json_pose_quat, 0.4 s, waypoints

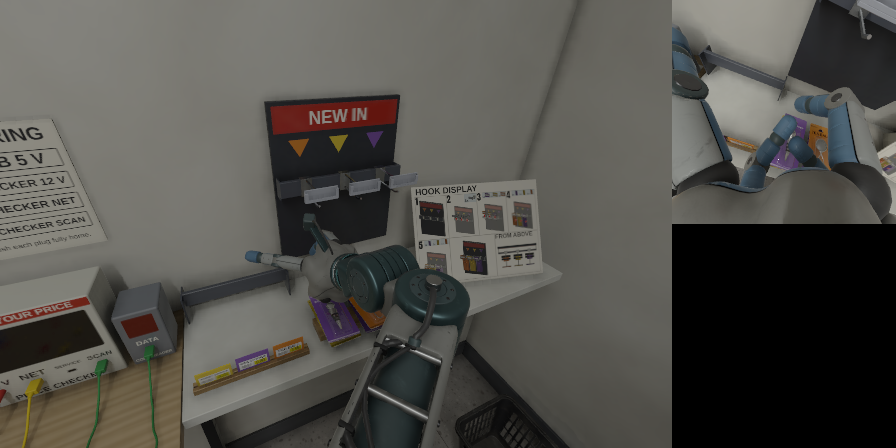R 504 218 230, 73 42 -53, 22 -89 -39, 128, tips 0 -126 136, 32 0 156, 0 21 125, 9 0 140. Base. Camera 30 164 608, 87 1 -50, 1 -100 0
{"arm": {"position": [0.504, 0.218, 0.230], "rotation": [0.232, -0.876, -0.014, -0.423], "gripper": 0.128, "thumb": [0.000, -0.126, 0.136], "index": [0.032, 0.000, 0.156], "middle": [0.000, 0.021, 0.125], "ring": [0.009, 0.000, 0.140]}, "base": [0.000, 0.000, 0.000]}

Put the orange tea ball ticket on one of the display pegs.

{"arm": {"position": [0.473, 0.238, 0.160], "rotation": [0.146, -0.916, -0.105, -0.357], "thumb": [0.000, -0.126, 0.135], "index": [0.034, 0.000, 0.158], "ring": [0.006, 0.000, 0.145]}}
